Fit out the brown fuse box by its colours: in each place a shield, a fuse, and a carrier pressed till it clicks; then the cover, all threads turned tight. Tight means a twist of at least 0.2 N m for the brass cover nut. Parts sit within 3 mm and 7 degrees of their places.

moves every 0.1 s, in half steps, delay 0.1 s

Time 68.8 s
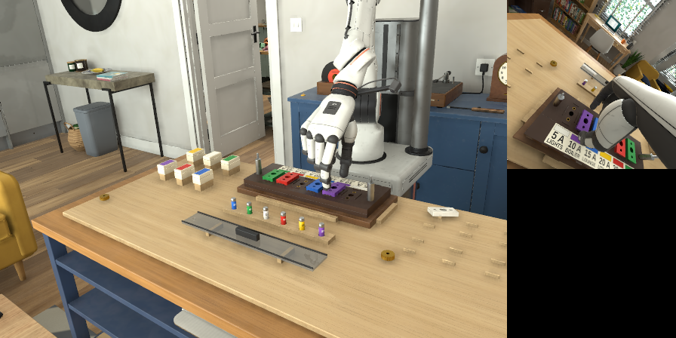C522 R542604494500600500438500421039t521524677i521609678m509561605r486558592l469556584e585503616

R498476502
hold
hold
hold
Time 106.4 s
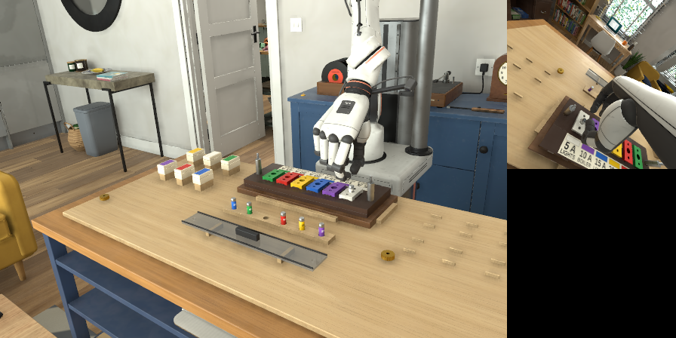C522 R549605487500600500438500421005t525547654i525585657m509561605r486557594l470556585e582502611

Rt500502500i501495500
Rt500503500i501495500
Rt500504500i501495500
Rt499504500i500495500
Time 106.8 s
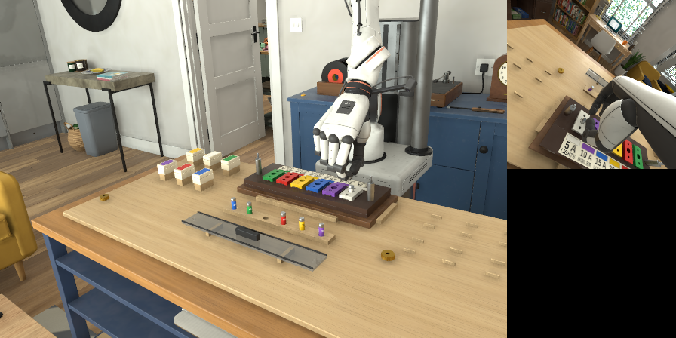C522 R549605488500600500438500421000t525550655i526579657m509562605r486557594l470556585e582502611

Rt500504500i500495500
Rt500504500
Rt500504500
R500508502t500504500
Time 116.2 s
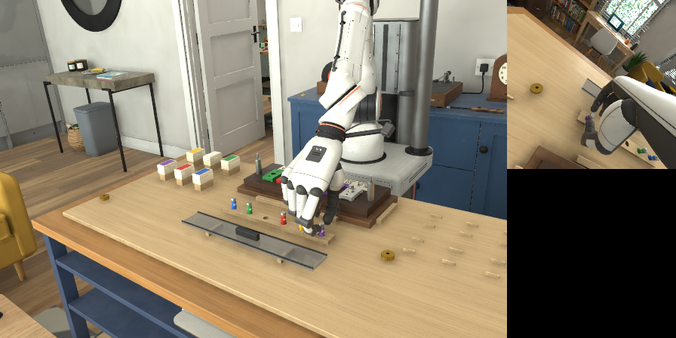C522 R527620456500600500438500422007t524546654i525588657m509562605r486557593l470556585e571507572

Rt500502501i501495500
Ri501495500
Rt500503500i501495500
Rt500504500i500495500
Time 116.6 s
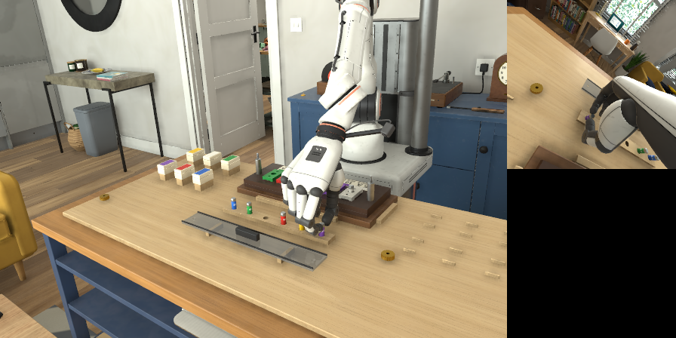C522 R527620456500600500438500422003t524548655i526582657m509562605r486557593l470556585e571507572

Rt500504500i500495500
Rt500501499i500498499
Rt501504497i501495497m500500497r499501498l500500497
Rt501507496i501492495m500499495r500500496l501500496
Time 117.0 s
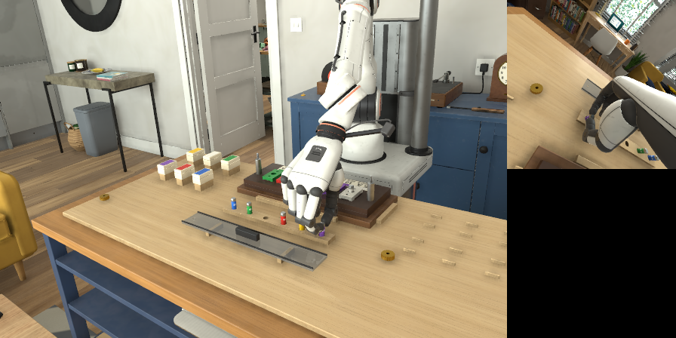C522 R527620456500600500438500422000t524550655i526580657m509562604r486557593l470556584e571507572

Rt501508496i501492495r500500496
Rt501509497i502491496m500500495r500500496l501501496
Rm500500495r500500496
Rm500500496r500501496l501501497
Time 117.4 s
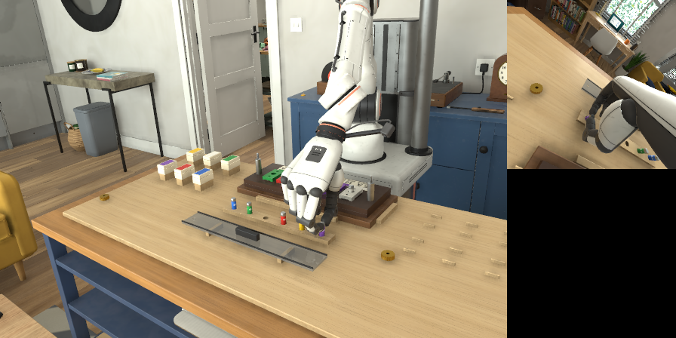C522 R527620456500600500438500422000t524551654i526580657m509562597r486557587l470557579e571507572

Rm500500496r500501496l500501497
Rt501510495i502488493m500500496r499501496l500501497
R499494504t502519490i503480488m500501497r499501497l500501497
R499488504t504525486i505474483m500501497r499502498
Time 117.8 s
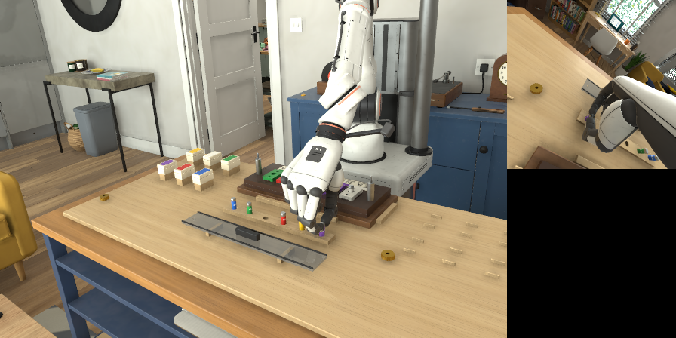C522 R527620456500600500438500422000t524551654i527580657m509562593r486558583l470558575e571507572

R499480504t504525486i504474482m500502498r500502498l500501498
R502476502t504525486i504472481m500502498r500502498l500501498
R502468502m500501498r500502498
R503462508
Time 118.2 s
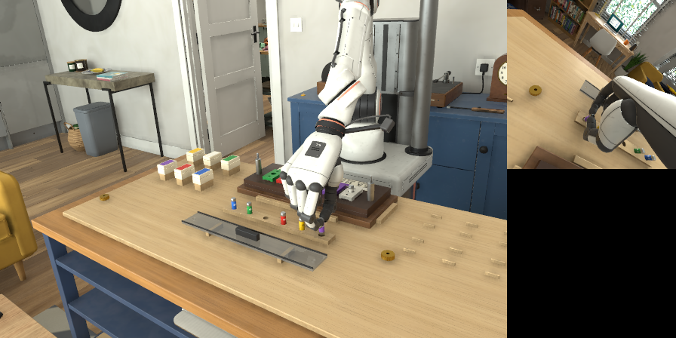C522 R527616456500600500438500422000t524552654i526579657m509564590r486560580l469559573e572506574

R509456534
R519456563
R528460585498500500500
R531466595498500502500
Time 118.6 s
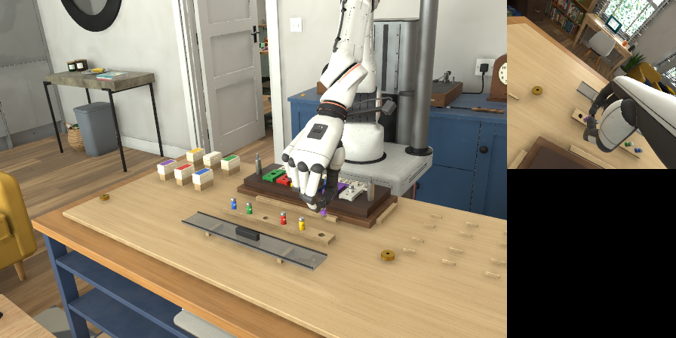C522 R530607465499600499438499422000t523552654i526579657m509564589r486561580l469559572e576502589

R532472600500498502500
R532476602
R531488597500498500500
R528502585
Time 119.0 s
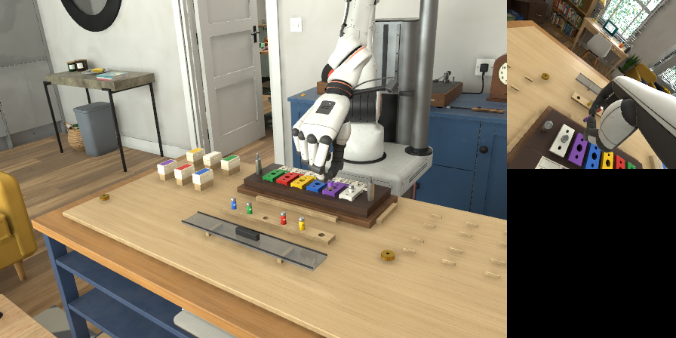C522 R537601486498600497439496421000t523552654i526579657m509564589r486561580l469559572e584502612

R519520553
R505528519
R500522502
hold
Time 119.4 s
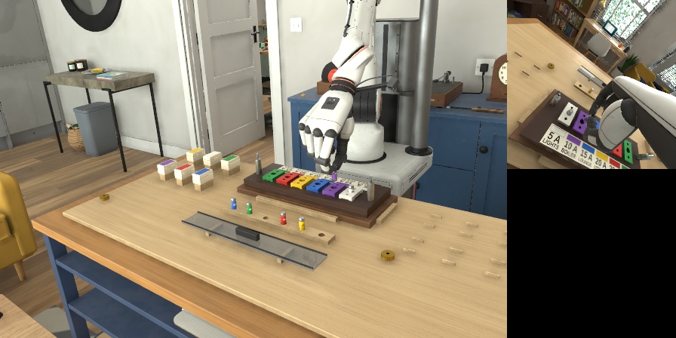C522 R540605495498600497439496421000t523552654i526579657m509564589r486561580l469559572e586503618

R500500502
hold
hold
Rt506525487
hold
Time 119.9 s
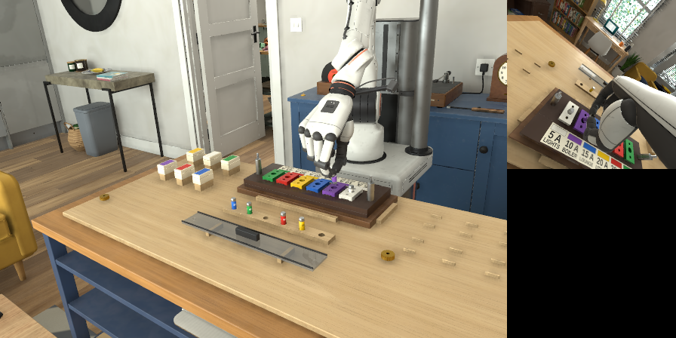C522 R540606495498600497439497421000t524552654i526579657m509564589r486561580l469559572e586503617

R498500500
hold
hold
hold
R500508500
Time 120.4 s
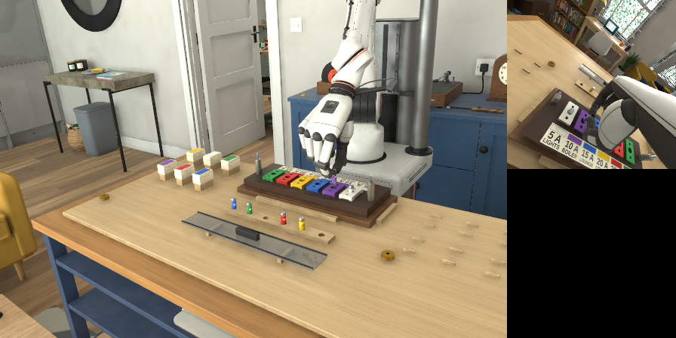C522 R540606495498600497439497421000t524552654i526579657m509564589r486561580l469559572e585503617

R500518500
R500522500
R498518500
R500512502
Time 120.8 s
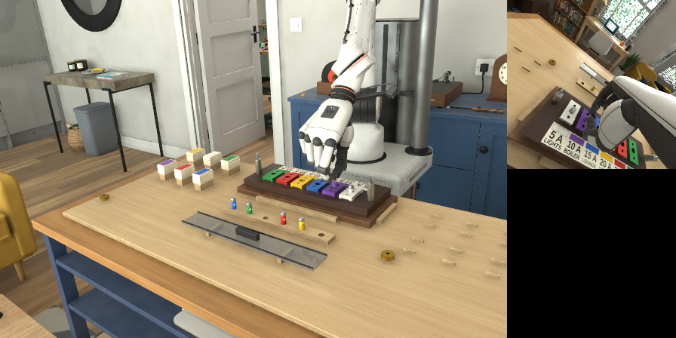C522 R540609494498600497439497421000t524552654i526579657m509564589r486561580l469559572e585502615

hold
hold
R499516504
R499524504
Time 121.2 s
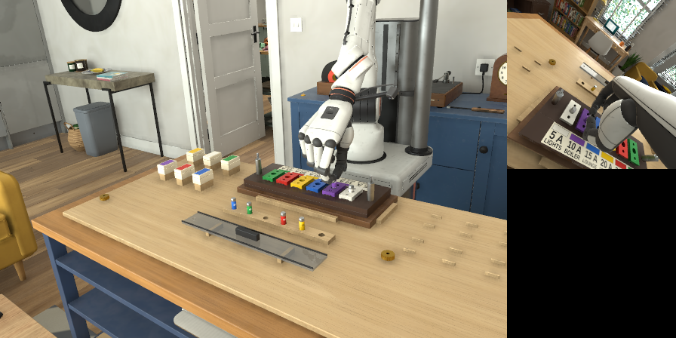C522 R540609494498600497439496421000t524552654i526579657m509564589r486561580l469559572e585502615

R499530504
R499534504t504526486i505473483
R499538504
R500536502
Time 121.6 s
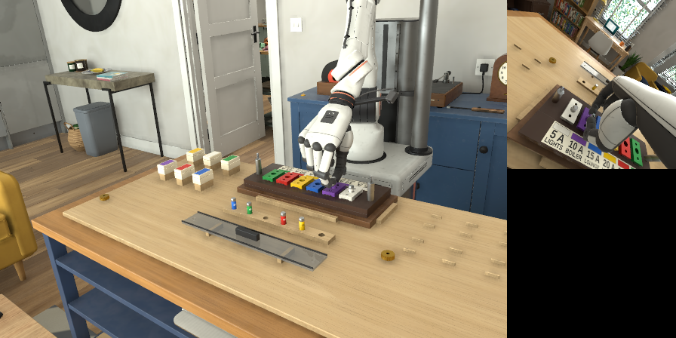C522 R539613494498600497439496421000t523552653i526579657m509564589r486561580l469559572e584502613

R502528502
hold
hold
R502512502t505520491i504479488
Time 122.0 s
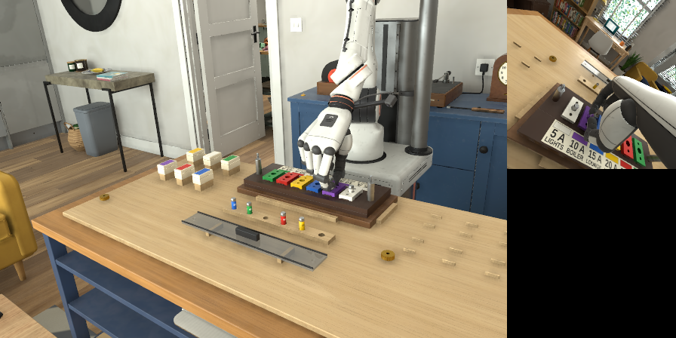C522 R539614494498600496439496421000t522552653i526579657m509564589r486561580l469559572e584502612

R502504500t501507497i501492496
R502502500t500499500i501500500
Rt500498500i500501500
R500498502t501498500i500502500
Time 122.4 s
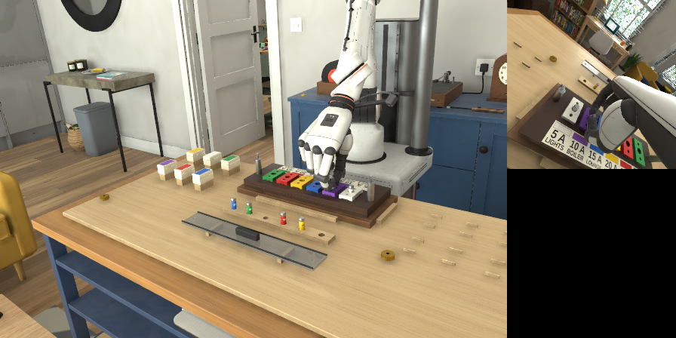C522 R540614494498600497439497421000t521550653i527580657m509564589r486561580l469559572e584502613

R500492502t501498500i500502500
R497482504t501494501i499507500m500499503r500499502l500499502
R495472505t501491501i498511500m500499508r500500505l500500504
R491466507t502494501i499508500m500497510r500499506l500499505
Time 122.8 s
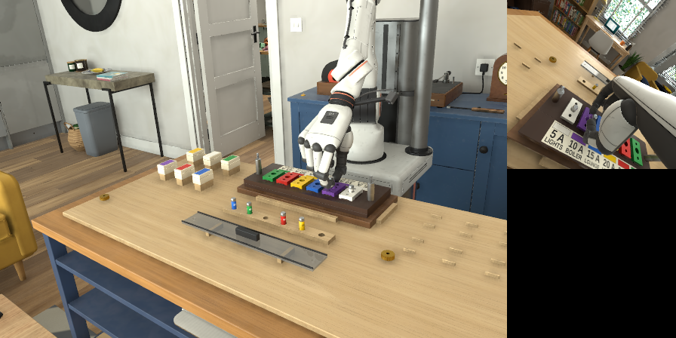C522 R539610495498600497439497421010t522544654i525588657m509563593r486560582l469559575e585502615

R489466508m500499510r500495506l502496505
R491478507t501500500m500500507r500496506l502497505
Ri499500499m500501505r500499507l501499505
Rl500501504
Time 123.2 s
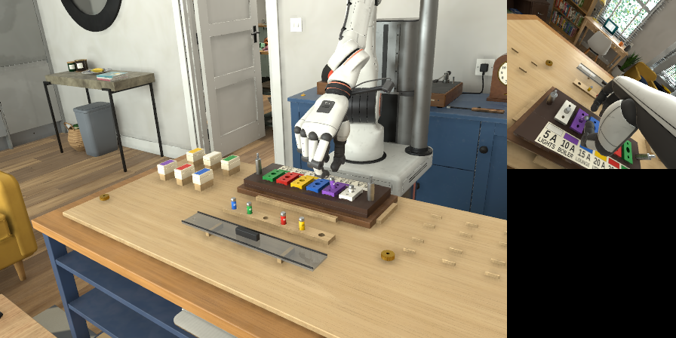C522 R538606496498600497439497421013t524542654i524591656m509562604r486557592l470556582e586503617

Rr500500503l500500503
Rt500499500i500501500r500500501
R499498504497500495500
R499494504492500489500
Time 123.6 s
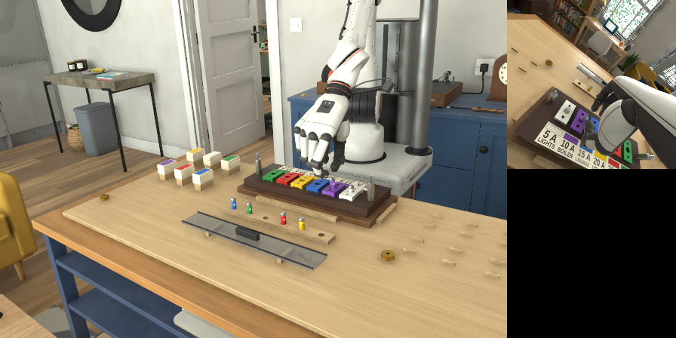C522 R538606496499600497439497421015t524541654i524592656m509562605r486557594l470556584e586503618

R497492506488500484500
R497492506486500482500
R497492504486500482500
R496492501488500486500
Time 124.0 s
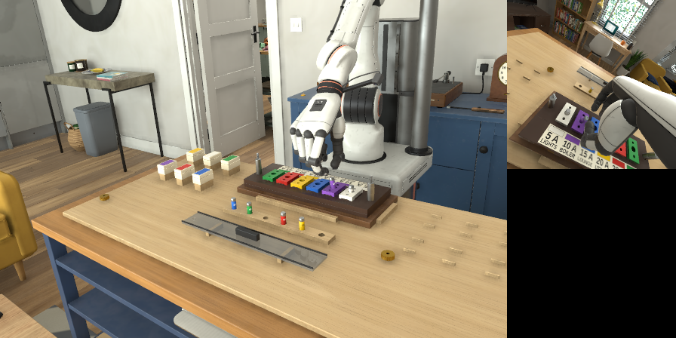C522 R538604496512598487438497421015t524541654i524592656m509562605r486557594l470556584e589503619

R498496502
R500498502
hold
hold
R500508500
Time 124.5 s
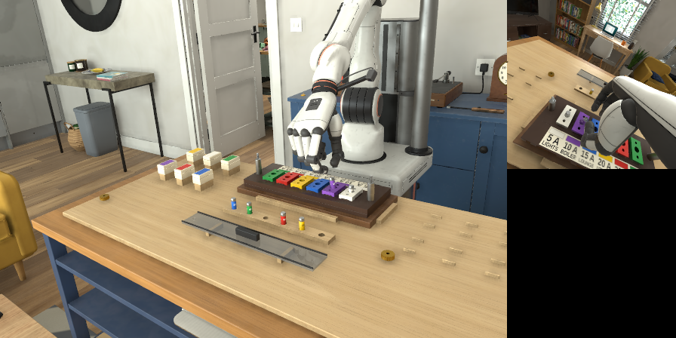C522 R538603496515598484438497421015t524541654i524592656m509562605r486557594l470556584e590504620

R502518498
R502524498
R502524498
R502522498
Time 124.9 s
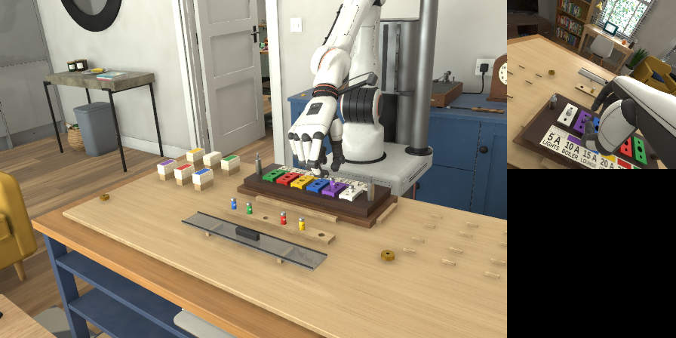C522 R538608496515598485438497421015t524541654i524592656m509562605r486557594l470556584e589503617

R502518498
R502510500
hold
hold
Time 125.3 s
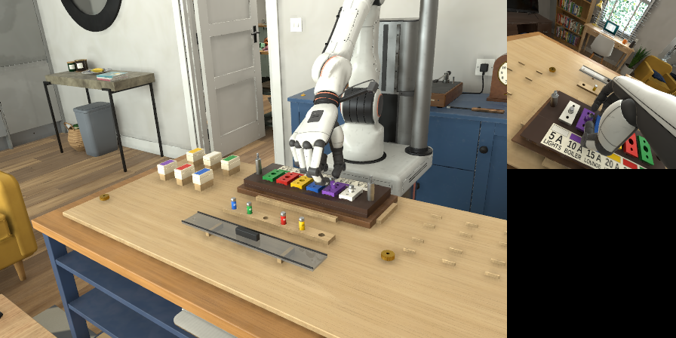C522 R539611495515598484438497421015t524541654i524592656m509562605r486557594l470556584e588503616

Rt500503500i500497500
R500500500t500505500i500495500
hold
Rt500503500i500495500
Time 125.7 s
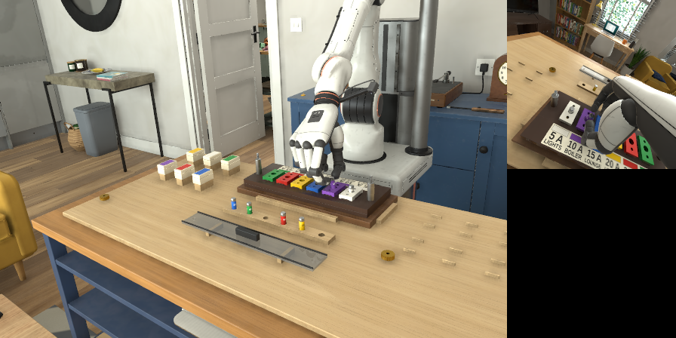C522 R539611495515598485438497421009t524545654i525588657m509562605r486557594l470556584e588503616

Ri500495500
Rt500502500i500495500
Rt500503500i500495500
Rt500503500i501495500
